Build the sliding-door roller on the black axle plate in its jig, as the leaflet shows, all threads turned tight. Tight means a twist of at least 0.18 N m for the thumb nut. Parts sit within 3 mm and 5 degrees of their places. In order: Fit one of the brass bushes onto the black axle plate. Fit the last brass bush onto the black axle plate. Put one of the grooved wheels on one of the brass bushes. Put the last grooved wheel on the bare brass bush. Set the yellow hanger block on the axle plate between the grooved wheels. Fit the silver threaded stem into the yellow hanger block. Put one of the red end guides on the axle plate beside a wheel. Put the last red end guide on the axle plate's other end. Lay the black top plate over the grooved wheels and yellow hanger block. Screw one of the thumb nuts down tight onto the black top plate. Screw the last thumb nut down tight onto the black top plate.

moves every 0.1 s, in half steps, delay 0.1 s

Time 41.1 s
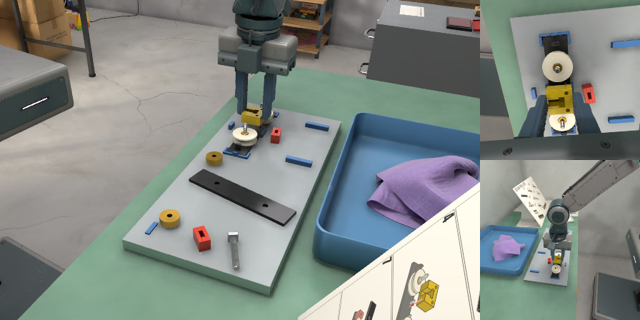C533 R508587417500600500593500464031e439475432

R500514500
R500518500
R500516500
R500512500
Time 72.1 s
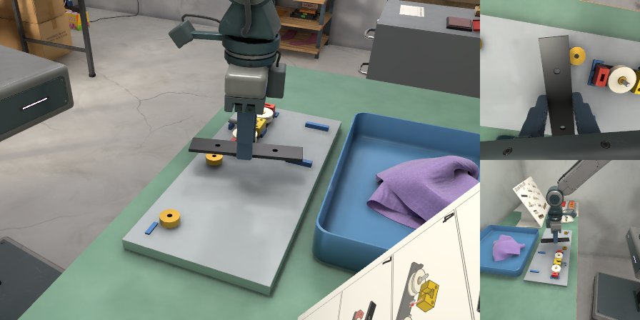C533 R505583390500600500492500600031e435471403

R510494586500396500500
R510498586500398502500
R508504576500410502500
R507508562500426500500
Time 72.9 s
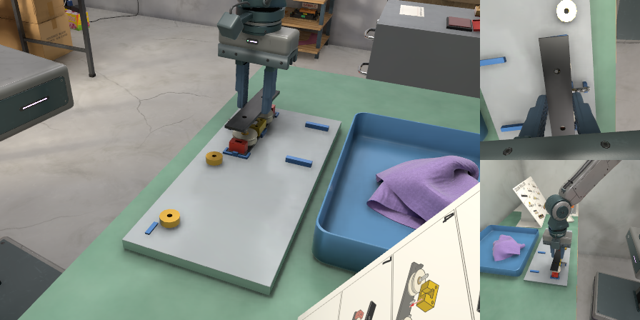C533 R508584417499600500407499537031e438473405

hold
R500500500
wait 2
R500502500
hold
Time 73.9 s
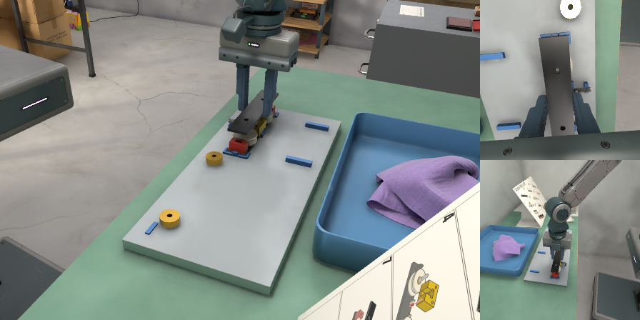C533 R508585417499600500407499536031e438474405

R500516498
R500514500
R500510500
R500510500
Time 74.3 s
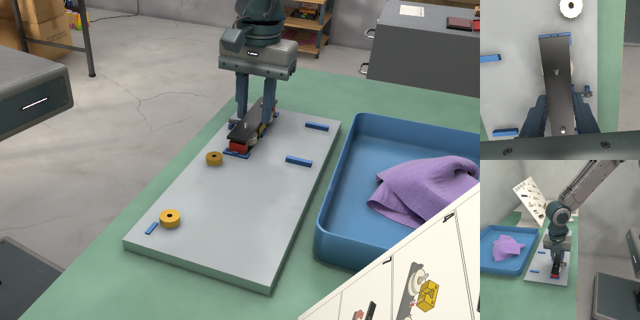C533 R508588417499600500407500536031e440475405

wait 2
R500506500
R500502500
R500502502500498500500
R501502504
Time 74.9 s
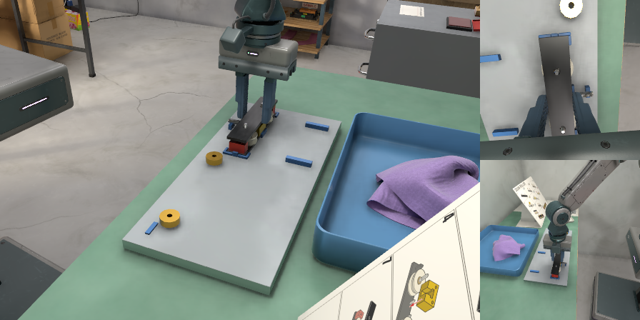C533 R508588417499600500407499536031e440475405

R498502502
R496500499
R497498496500502500500
R501498496500504500500
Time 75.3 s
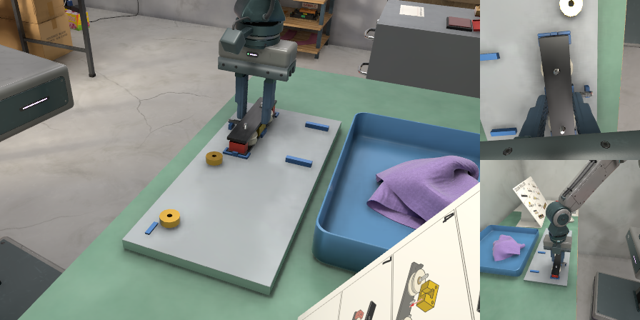C533 R507589417500600500407500535031e439475405

R504500497500502500500
R504500499500498500500
R502502500
R498504500
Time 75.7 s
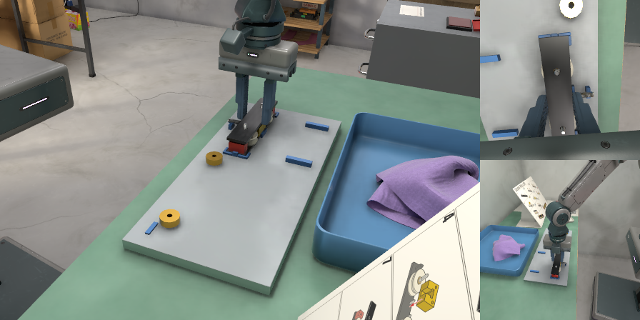C533 R508589417499600500407499536031e440475404

R498504500
R500502500
R500502500
hold
hold
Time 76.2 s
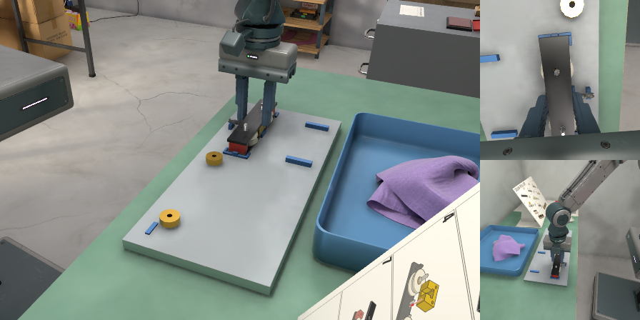C533 R508590417499600500407500536031e440476405

R500500500500500500510
R500500500500500500509
R500498500
R498486498
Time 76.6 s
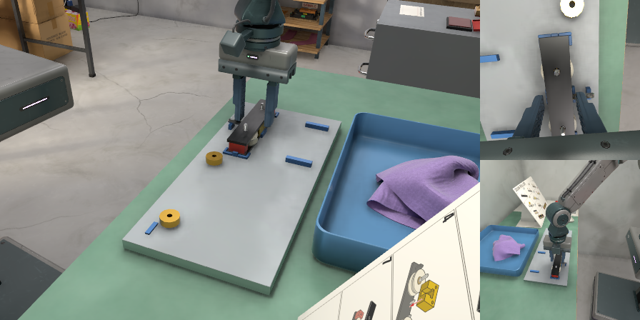C533 R508590417499600500407500536040e440476405

R494472493
R482462473500496500500
R469460451500492500500
R454474428502488500500
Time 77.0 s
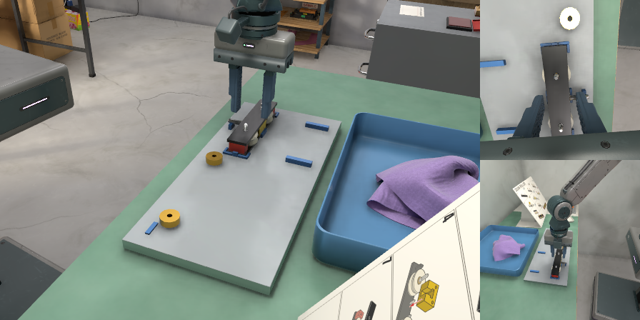C533 R504582411500600500406500533040e434471402

R446492417502486500500
R451514422500488500500
R461528441500490500500
R477534466e501506487
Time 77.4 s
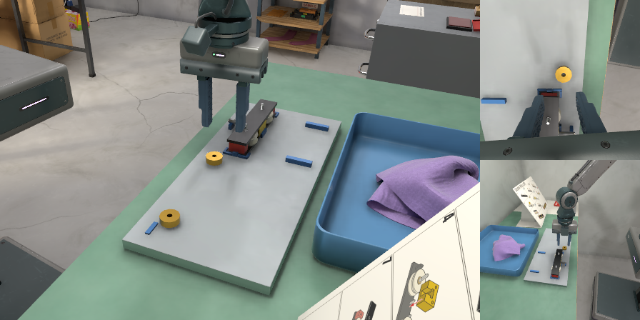C533 R494584395500600501403500524040e427467393

R490530484
R497516495
hold
R500500500
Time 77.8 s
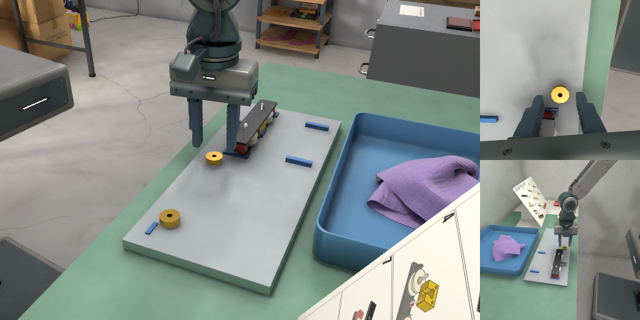C533 R493588393500600501403500524040e428468393

hold
hold
hold
R500502500
R500508500
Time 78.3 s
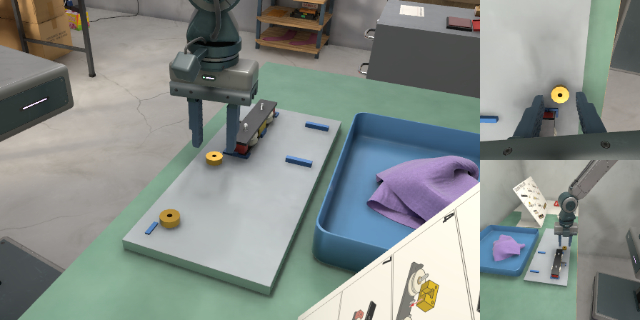C533 R493588393500600501403500524040e429469393

R500512500
R500514500500498500500
R500518500
R498522500
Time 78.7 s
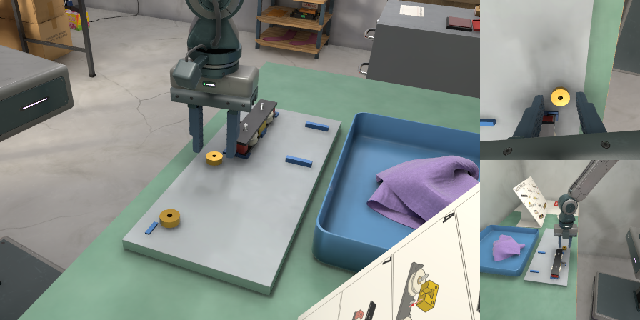C533 R493592393500600501403500523040e430470393

R498518500
R500510498
hold
hold
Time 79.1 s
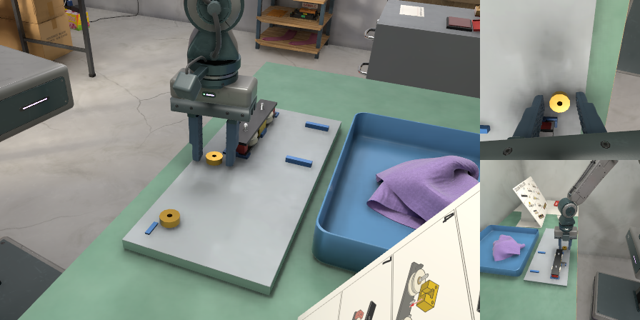C533 R493594393500600501403500523040e432471392

R500500500500500500473
hold
hold
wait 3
R500488502
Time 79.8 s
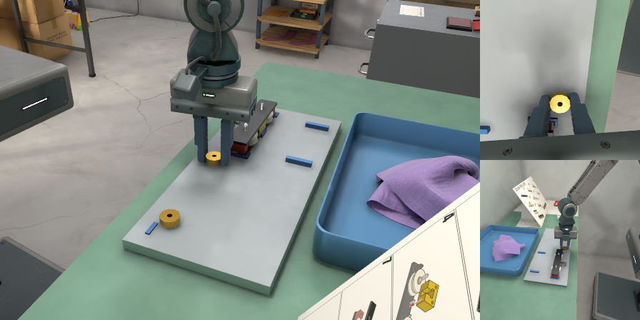C533 R493594393500600501403500523024e432471392

R503474505500494500500
R510458516500472500500
R516454529500448500500
R525460542500426500500
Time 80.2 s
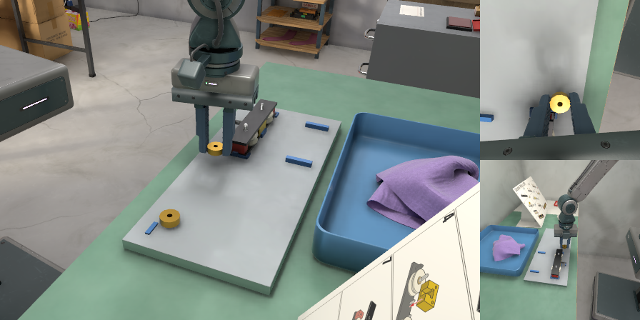C533 R494588396500600501400500509024e429469393

R529468551500414500500
R530478555500408500500
R530486555500408500500
R531492553500408500500
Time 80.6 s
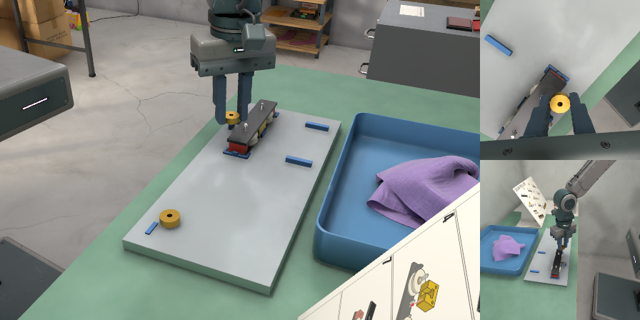C533 R500582407500600500415500447024e431471392

R531494553500408500500
R531498553500406500500
R529502553502408500500
R526508548502420500500
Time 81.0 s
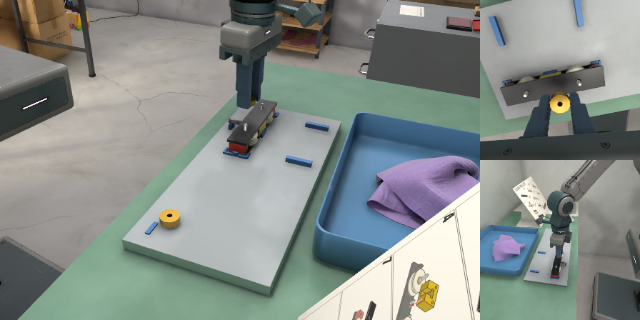C533 R506581417500600500461500408024e436476391

R522510538500434500500
R516512527500454500500
R510512516500470500500
R504508507
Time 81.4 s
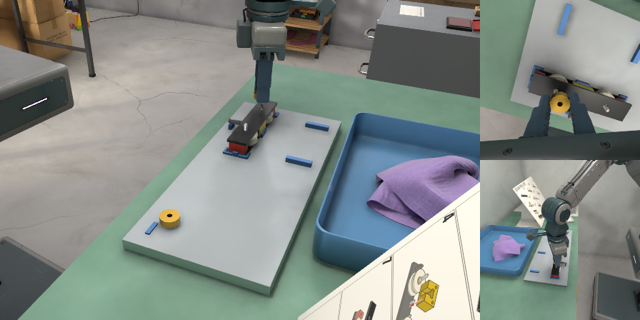C533 R511583426499600500512500401024e442483390

hold
hold
R500500500500500500500
hold
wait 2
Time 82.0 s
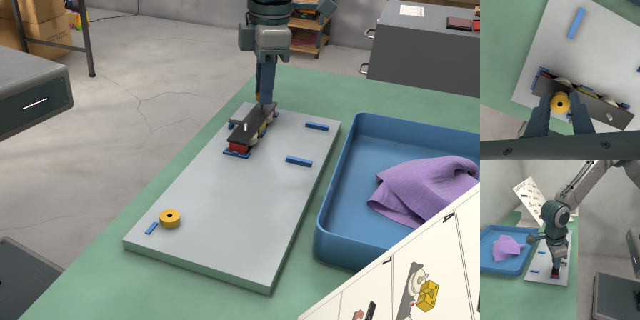C533 R512584426499600500516500401024e443484390

R498500498
R498502498
R500504500
R500506500
R500510500
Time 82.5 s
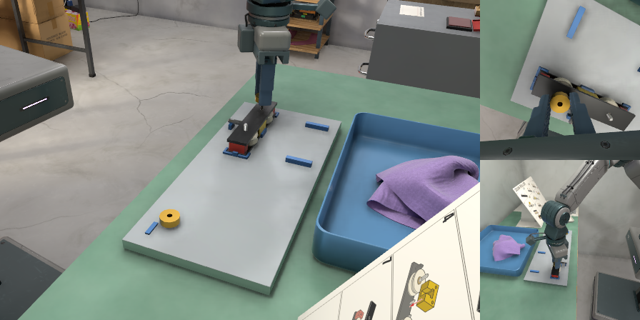C533 R512585426499600500516500401024e443484390

R500512500
R500510500
R500506500
hold
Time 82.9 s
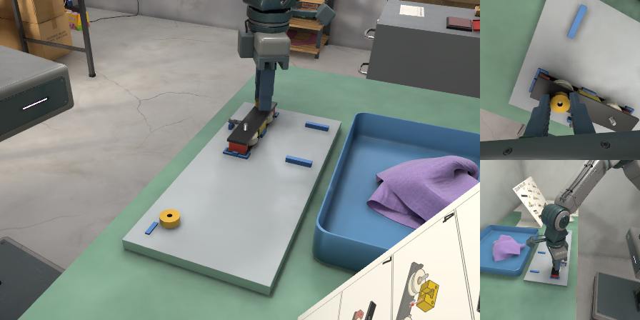C533 R511587426499600500516500401024e444485390

hold
R500502500500530500500
R500502500500564500500
R500502500500590500500
